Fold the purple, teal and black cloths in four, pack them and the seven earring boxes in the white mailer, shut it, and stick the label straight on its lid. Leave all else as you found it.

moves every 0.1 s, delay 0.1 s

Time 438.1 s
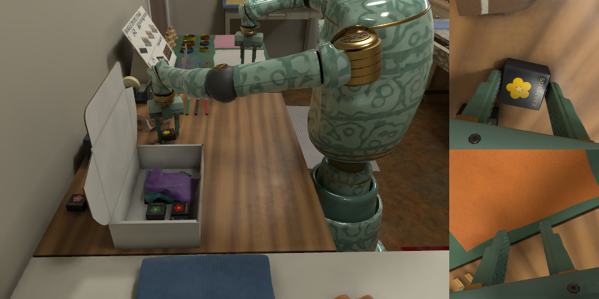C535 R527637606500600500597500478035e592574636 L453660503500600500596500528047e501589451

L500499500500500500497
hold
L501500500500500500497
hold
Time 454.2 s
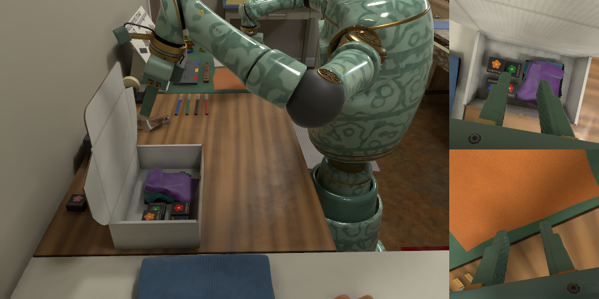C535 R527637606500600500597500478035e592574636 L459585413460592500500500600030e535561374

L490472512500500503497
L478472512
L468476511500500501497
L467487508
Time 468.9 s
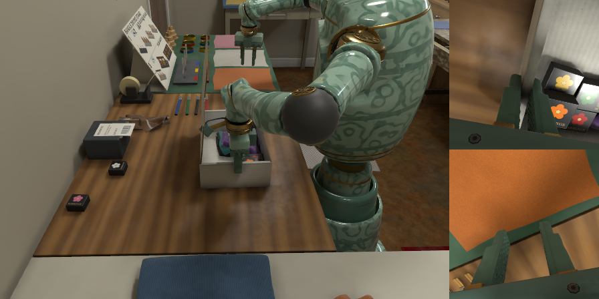C535 R527637606500600500597500478035e592574636 L510647439500600500497500600009e535570373

L507499528e473493521
L507499526
L505499522500502500500
L505499519
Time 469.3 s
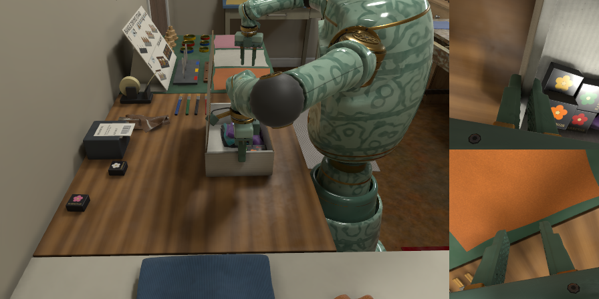C535 R527637606500600500597500478035e592574636 L513647451500600500499500600009e523567383

L505499516
L504499514
L503499512
L502500510500501500500
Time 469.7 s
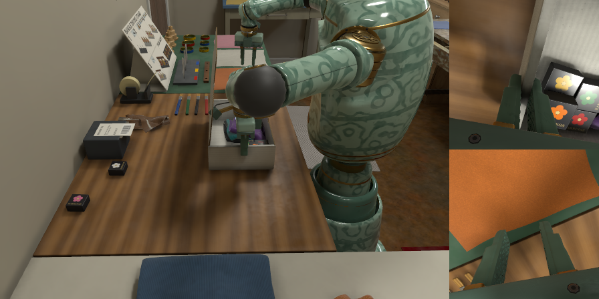C535 R527637606500600500597500478035e592574636 L515647458500600500500500600009e516566390

hold
L501499502
hold
hold
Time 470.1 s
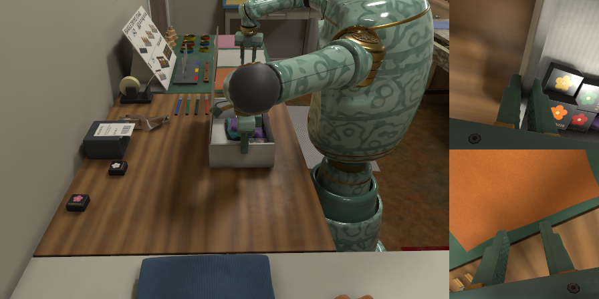C535 R527637606500600500597500478035e592574636 L515647460500600500500500600009e514566393

hold
L500499499500501500517
hold
hold
L501500500
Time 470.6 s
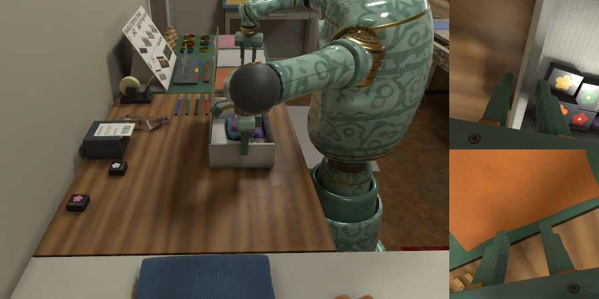C535 R527637606500600500597500478035e592574636 L515646460500600500501500600026e514566392

hold
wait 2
L500492500
L500484500
L501480500
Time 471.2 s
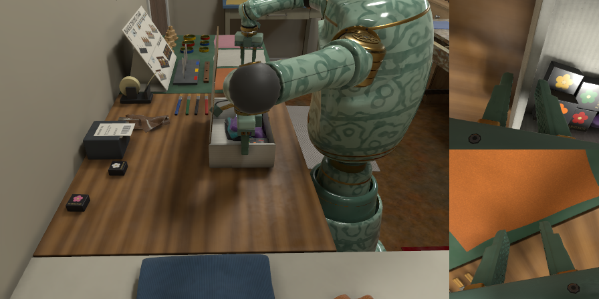C535 R527637606500600500597500478035e592574636 L515645460500600500501500600026e514565392

L502481500500501500500
L501482503500507500500
L501482506500514499500
L501483507500518499500
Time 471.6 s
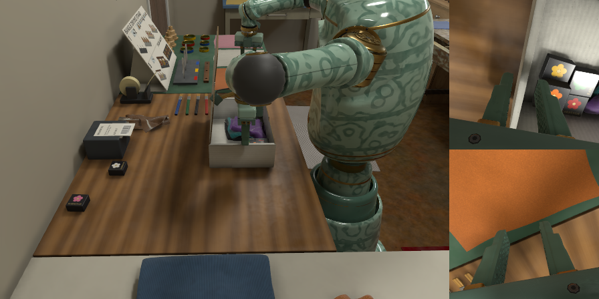C535 R527637606500600500597500478035e592574636 L515637461500600500506500600026e515561392

L501484507500519500500
L501489507500519500500
L501494508500518500500
L501496509500518500500
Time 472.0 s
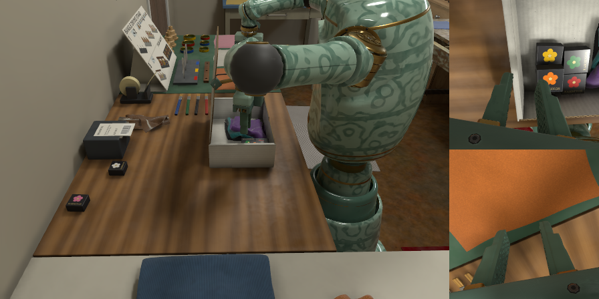C535 R527637606500600500597500478035e592574636 L516631463500600500530500595026e514557394

L501496509500518500500
L501496508501518500500
L501496508501519500503
L501496509500519500500
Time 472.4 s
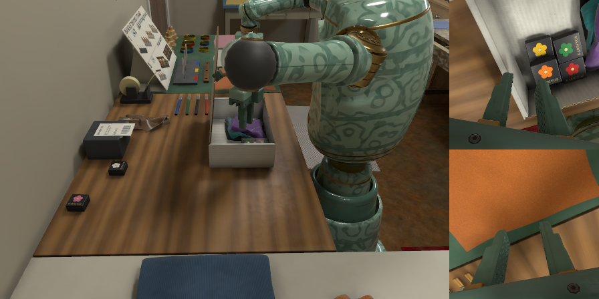C535 R527637606500600500597500478035e592574636 L516629468500600500558500581026e512557397

L501496509500519500500
L501496509500518500500
L501496508500518500500
L501496509500518500500
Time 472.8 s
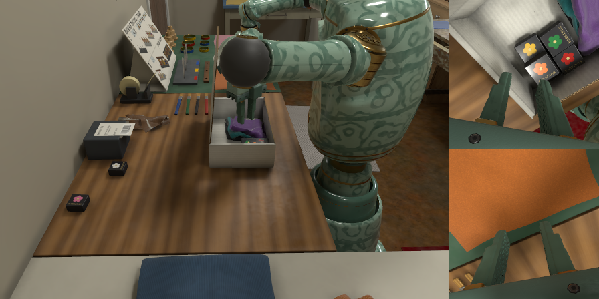C535 R527637606500600500597500478035e592574636 L516627472500600500579500561029e509557401

L501496509500519500500
L501496509500519500500
L501496508501518500500
L502496508501518500500
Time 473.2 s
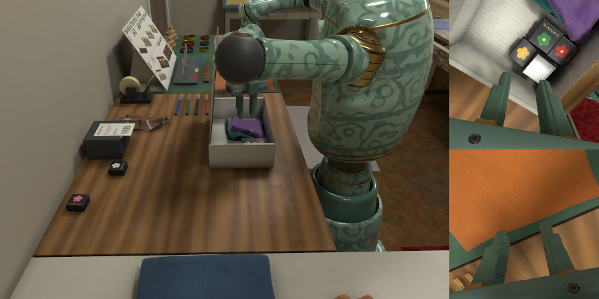C535 R527637606500600500597500478035e592574636 L517626476500600500593500536029e507557405

L501496508500518500500
L501496509500519500500
L501496509500517500500
L501498505500510500500
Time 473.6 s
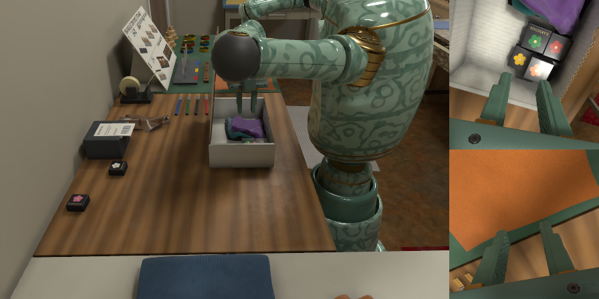C535 R527637606500600500597500478035e592574636 L517624479500600500600500508029e505557409

hold
hold
L502506514500500500503
L504513528500500500504
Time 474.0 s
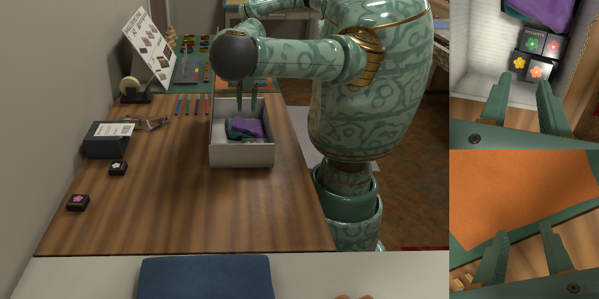C535 R527637606500600500597500478035e592574636 L517623481500600500600500499029e505558410

L505515534
L506515534
L505515533
L505515533501500501503
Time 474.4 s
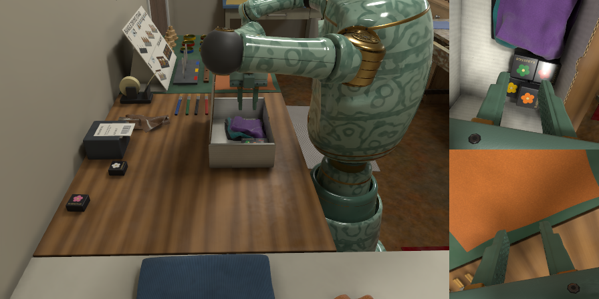C535 R527637606500600500597500478035e592574636 L519630494500600500600500499033e499561426

L505515534
L505516532
L504523523500499500500
L501528513
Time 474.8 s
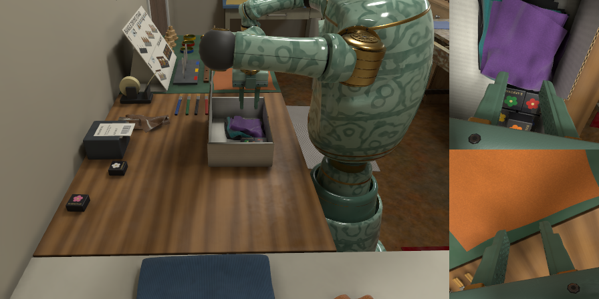C535 R527637606500600500597500478035e592574636 L521637509500600500600500499036e498565443

L501530507
L501529505e501527505
L501522503
L500513501
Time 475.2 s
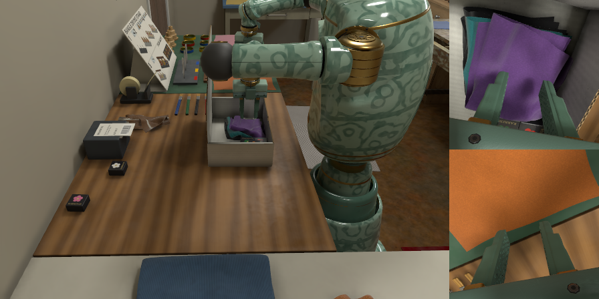C535 R527637606500600500597500478035e592574636 L522650513500600500600500500036e498576448

L500509500
L500509500
L500509500
L501509499
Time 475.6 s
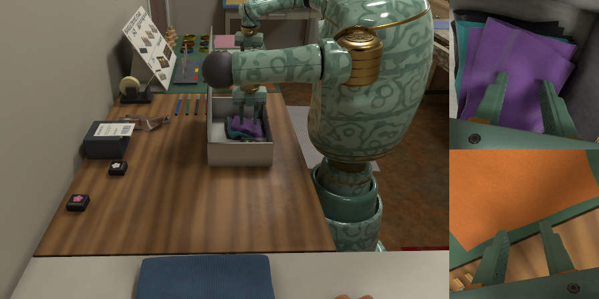C535 R527637606500600500597500478035e592574636 L522655514500600500600500500036e498580448

hold
hold
hold
Le499489503
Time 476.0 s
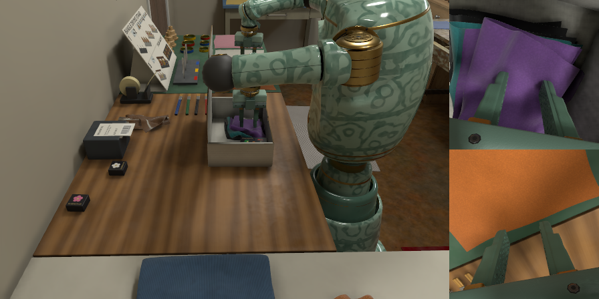C535 R527637606500600500597500478035e592574636 L522657514500600500600500500036e499582448

L500500500e499471512
Le501458519
Le504454522
Le508455525
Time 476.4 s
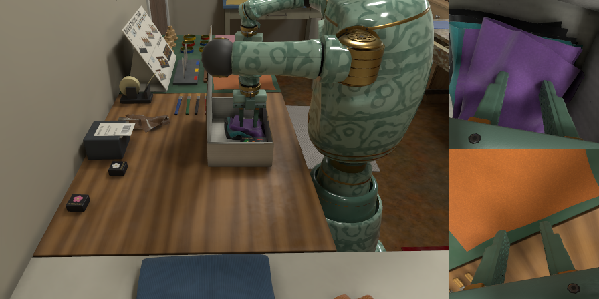C535 R527637606500600500597500478035e592574636 L522658514500600500600500500036e499571453

L499498500e512456526
Le517459529
Le521464532
Re500500500 L500499500e523468530
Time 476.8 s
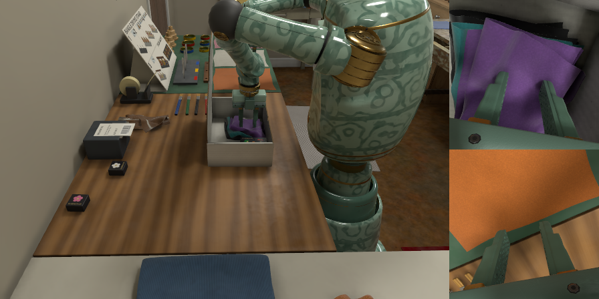C535 R526637606500600500597500478035e592574636 L522657514500600500600500500036e504552465

Le524474529
Le517483519
L500499500
hold
